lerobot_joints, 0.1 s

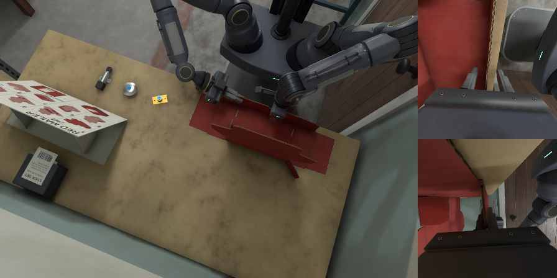R joints 50 40 53 115 30 47 64, 400 -58 54, -2 95 -30, -100 -2 -1, 3. L joints 1 26 35 106 -35 68 -39, 396 84 37, 0 0 -100, -100 -1 0, 44. Torso joints 343. Base. Camera 835 -18 1049, -24 -9 -97, -36 93 1
{"right_j1.pos": 49.8, "right_j2.pos": 39.7, "right_j3.pos": 53.2, "right_j4.pos": 115.0, "right_j5.pos": 29.7, "right_j6.pos": 46.9, "right_j7.pos": 63.9, "right_grip.pos": 2, "left_j1.pos": 1.2, "left_j2.pos": 26.5, "left_j3.pos": 35.4, "left_j4.pos": 106.1, "left_j5.pos": -34.7, "left_j6.pos": 68.0, "left_j7.pos": -38.6, "left_grip.pos": 40, "t1.pos": 343.5, "forward.pos": 0.0, "left.pos": 0.0, "turn_left.pos": 0.0}

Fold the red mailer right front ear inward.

{"right_j1.pos": 49.6, "right_j2.pos": 40.0, "right_j3.pos": 52.9, "right_j4.pos": 115.0, "right_j5.pos": 29.5, "right_j6.pos": 46.9, "right_j7.pos": 63.9, "right_grip.pos": 0, "left_j1.pos": 1.2, "left_j2.pos": 26.6, "left_j3.pos": 35.3, "left_j4.pos": 106.3, "left_j5.pos": -34.8, "left_j6.pos": 67.8, "left_j7.pos": -38.5, "left_grip.pos": 4, "t1.pos": 343.3, "forward.pos": 0.0, "left.pos": 0.0, "turn_left.pos": 0.0}
